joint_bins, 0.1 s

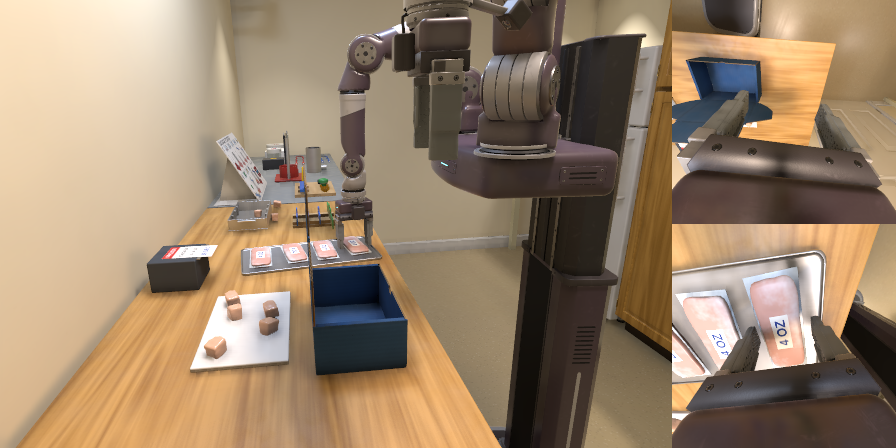R joints 3 30 64 84 1 1 -112, 336 -203 22, 0 0 -100, -95 -31 0, 72. L joints 53 5 5 118 0 51 -53, 247 439 368, 0 0 -100, 0 100 0, 94. Torso joints 863. Base. Camera 341 926 423, 4 -96 -29, -100 -3 -4

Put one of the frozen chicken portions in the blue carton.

128 128 127 129 127 128 130 146 128 128 128 128 128 128 128 255 128 128 128 128
